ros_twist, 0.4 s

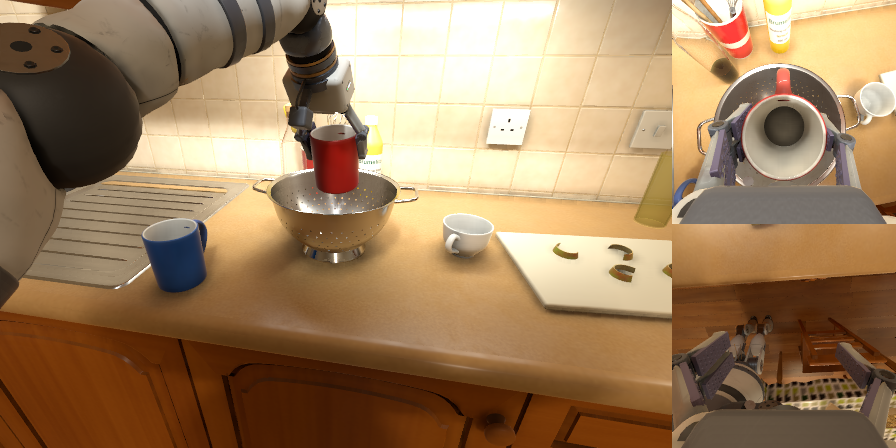R 309 -285 252, 0 0 -100, -7 -100 0, 120. L 632 115 198, 55 -10 -83, -18 -98 0, 76. Camera 97 17 327, 88 16 -45, 18 -98 0

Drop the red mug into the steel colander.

right_twist: {linear: {x: 0.000, y: 0.000, z: 0.000}, angular: {x: 0.00, y: 0.00, z: 0.00}}
right_gripper: {position: 0.120}
left_twist: {linear: {x: 0.028, y: 0.035, z: -0.180}, angular: {x: -0.02, y: -0.01, z: 0.00}}
left_gripper: {position: 0.066}
